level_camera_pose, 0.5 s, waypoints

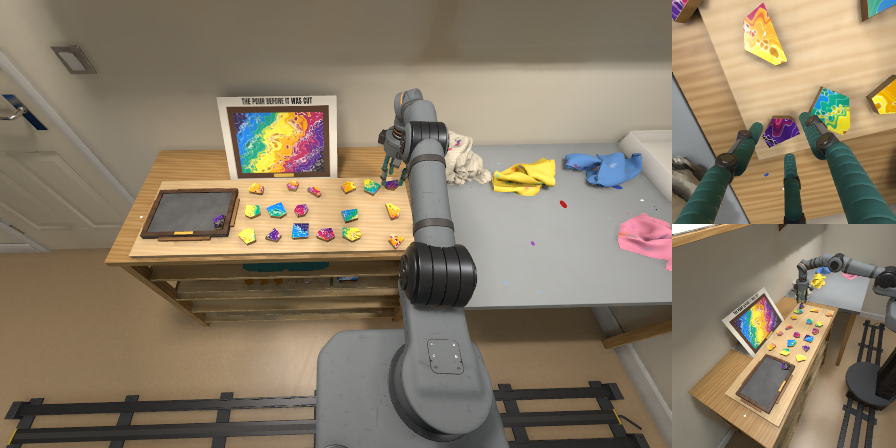R 206 747 732, 0 100 3, -88 2 -48, 57. Base. Camera 813, 0 82 58, 100 0 0
R552687433500600503412502452057 B500500500

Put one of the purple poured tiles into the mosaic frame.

R552688433501600503413502452057
